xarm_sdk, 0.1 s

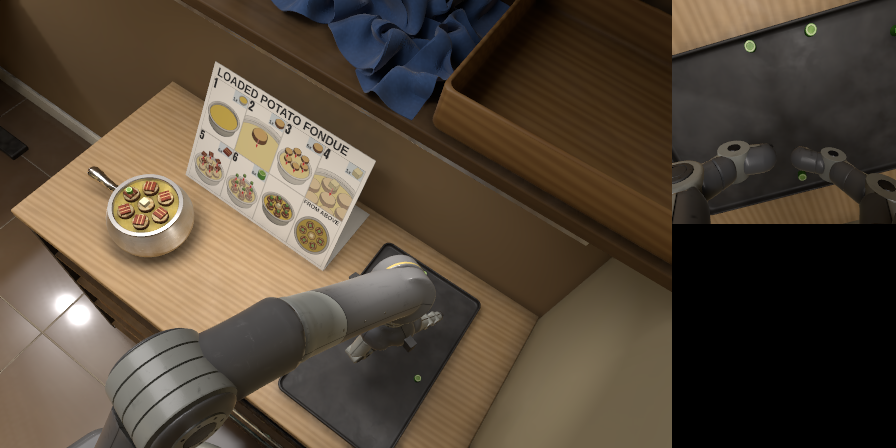R 623 17 891, 5 0 -100, 100 -3 5, 13, tips 0 -19 158, 30 125 157, 0 17 160, -30 122 159. Base. Camera 285 -141 1923, 36 35 -87, 79 -61 8
arm.set_servo_cartesian([623.0, 16.9, 890.9, 177.3, -0.2, 88.4])
arm.set_gripper_position(70)
arm.move_thumb(0.0, -19.3, 158.1)
arm.move_index(30.3, 124.8, 156.7)
arm.move_middle(0.0, 16.6, 160.1)
arm.move_ring(-30.3, 122.4, 159.1)
base.move(0.0, 0.0, 0.0)

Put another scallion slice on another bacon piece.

arm.set_servo_cartesian([643.2, -34.4, 872.7, 176.9, 0.1, 88.9])
arm.set_gripper_position(69)
arm.move_thumb(0.0, -19.1, 158.1)
arm.move_index(30.3, 125.0, 157.2)
arm.move_middle(0.0, 16.0, 160.2)
arm.move_ring(-30.3, 125.0, 156.6)
base.move(0.1, 0.0, 0.0)
